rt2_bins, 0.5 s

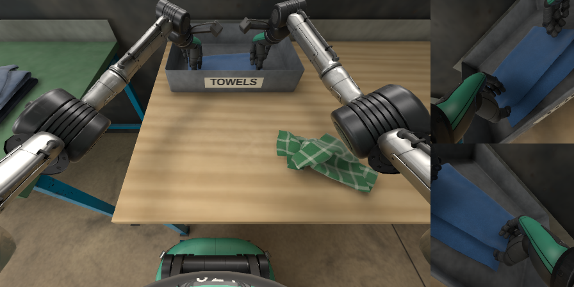R 760 -153 47, -1 -2 -100, 99 15 -2, 36, tips 15 22 124, 21 72 125, 4 73 125, -13 74 122, -28 76 109. L 733 69 48, -2 -1 -100, -99 14 2, 35, tips 15 -23 124, 21 -73 125, 4 -73 125, -12 -74 122, -27 -76 109. Base. Head 0 45. Camera 167 0 411, 55 0 -84, 0 -100 0

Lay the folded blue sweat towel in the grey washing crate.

0 130 128 123 128 129 128 154 128 128 128 128 128 128 128 128 128 128 128 128 128 128 128 126 128 123 128 128 128 155 128 128 128 128 128 128 128 128 128 128 128 128 128 128 128 128 128 128 128 128
